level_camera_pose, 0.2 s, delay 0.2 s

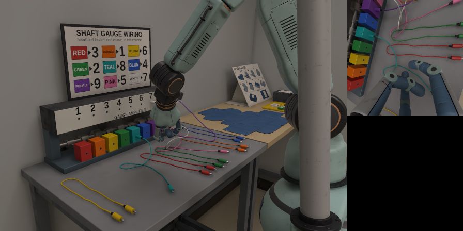R -30 311 862, -5 84 54, 50 49 -71, 26, tips 0 29 103, 15 8 146, -15 8 147. Base. Camera 1295, 0 27 96, 100 -1 0
R492578465495584554550549429026t500500500i500500500m500500500 B500500500

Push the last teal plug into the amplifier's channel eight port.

R498586438495586551523550417026
